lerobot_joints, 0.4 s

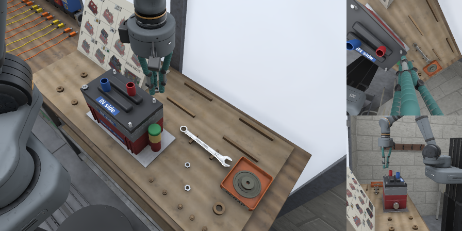R joints -42 72 14 106 -20 70 -137, 456 -58 1100, 0 -1 -100, 100 -2 0, 15. Torso joints 835. Base. Camera 155 -365 1560, 46 37 -81, 65 -76 2
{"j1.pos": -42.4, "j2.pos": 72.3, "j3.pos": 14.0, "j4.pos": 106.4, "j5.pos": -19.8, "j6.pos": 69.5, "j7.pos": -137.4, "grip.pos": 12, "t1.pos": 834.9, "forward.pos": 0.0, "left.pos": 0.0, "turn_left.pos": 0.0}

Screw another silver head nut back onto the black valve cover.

{"j1.pos": -43.2, "j2.pos": 71.3, "j3.pos": 14.5, "j4.pos": 108.8, "j5.pos": -18.1, "j6.pos": 66.0, "j7.pos": -145.1, "grip.pos": 0, "t1.pos": 834.9, "forward.pos": 0.0, "left.pos": -0.1, "turn_left.pos": 0.0}
